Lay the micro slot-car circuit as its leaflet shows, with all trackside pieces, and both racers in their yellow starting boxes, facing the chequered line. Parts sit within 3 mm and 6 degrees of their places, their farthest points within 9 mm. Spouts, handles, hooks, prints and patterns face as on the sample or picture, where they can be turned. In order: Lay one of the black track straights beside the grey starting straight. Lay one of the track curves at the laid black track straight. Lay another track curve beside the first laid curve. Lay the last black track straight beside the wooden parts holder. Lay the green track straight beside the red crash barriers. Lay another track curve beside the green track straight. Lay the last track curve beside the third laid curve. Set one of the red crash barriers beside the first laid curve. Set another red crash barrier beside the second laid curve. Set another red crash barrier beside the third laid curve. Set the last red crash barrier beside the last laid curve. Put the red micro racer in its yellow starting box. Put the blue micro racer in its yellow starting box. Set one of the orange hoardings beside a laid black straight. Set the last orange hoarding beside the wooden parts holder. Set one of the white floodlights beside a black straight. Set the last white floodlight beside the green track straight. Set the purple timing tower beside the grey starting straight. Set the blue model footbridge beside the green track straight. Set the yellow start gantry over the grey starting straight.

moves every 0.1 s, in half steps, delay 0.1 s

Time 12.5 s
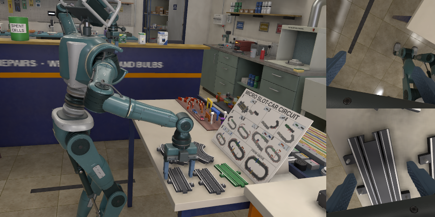C519 R524647479500600499597500524085e453570470 L420569727501600500551500414110e352511695

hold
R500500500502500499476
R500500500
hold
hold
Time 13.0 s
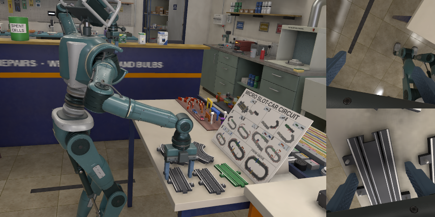C519 R524647479500600500597500524070e452570470 L420569727501600500551500414110e352511695

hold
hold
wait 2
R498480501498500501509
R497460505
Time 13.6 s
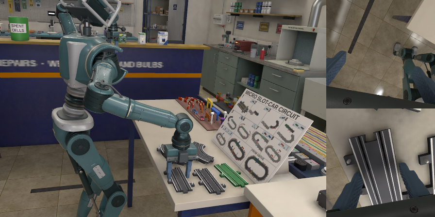C519 R524647479500600500597500524061e452570470 L420569727501600500551500414110e352511695

R487456525500500500500e480500499
R478466542500500500515e479506500
R480486541e484504500
R487506527e494498500
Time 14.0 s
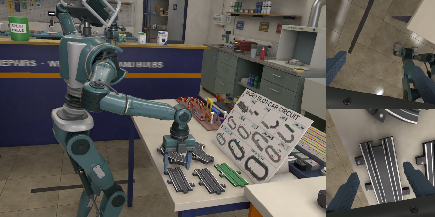C519 R521638485500600499597500524084e448570470 L420569727501600500551500414110e352510695

R492510512
hold
hold
hold
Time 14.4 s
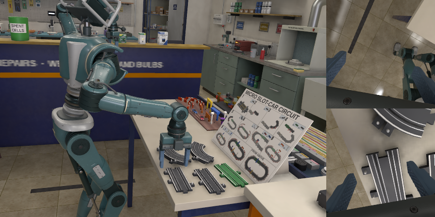C519 R519640488500600499597500524085e448569470 L420569727501600500551500414110e352511695

hold
hold
hold
R502502499
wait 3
R500512500
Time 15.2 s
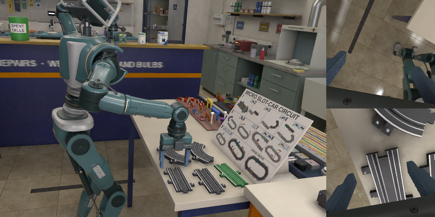C519 R519640488500600499597500524085e448569470 L420569727501600500551500414110e352511695

R500524500
R500526500
R500522500
R500520500502500499500
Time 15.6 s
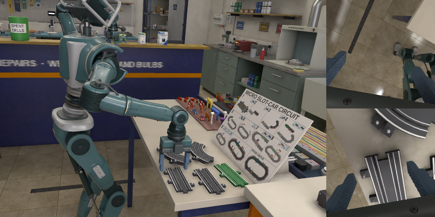C519 R520644488500600499597500524085e450569470 L420569727501600500551500414110e352511695

R500516500
R501510502
hold
hold
